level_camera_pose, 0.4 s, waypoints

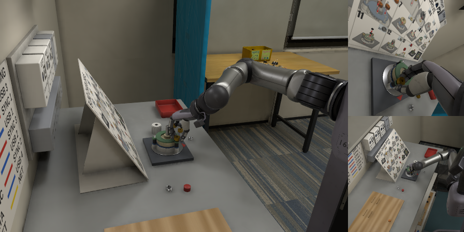R 27 472 825, -10 99 7, -84 -12 53, 15, tips 13 23 105, 20 51 106, 5 50 106, -9 34 55. Base. Camera 546, 2 43 90, 100 -4 0
R507618456490599507416488553015t500500500i500500500m500500500r500500500 B500500500

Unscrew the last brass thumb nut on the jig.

R507618457489599505408488537000t502519494i498491497m500492497r500500497
